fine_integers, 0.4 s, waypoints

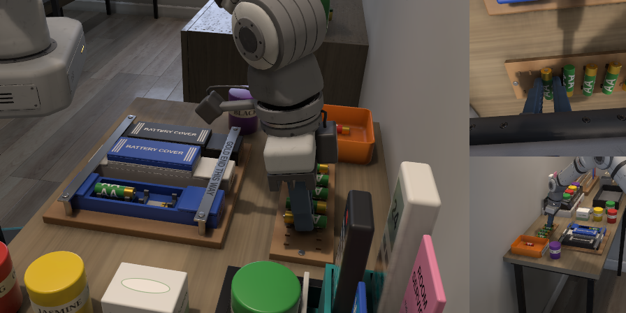R 501 -518 27, 20 -6 -98, 33 94 0, 13. Camera 350 -929 376, 14 83 -53, 99 -15 2
50087,-51783,2683,4916,28947,-450,1287

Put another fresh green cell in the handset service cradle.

49285,-51456,5969,4027,29223,-497,0
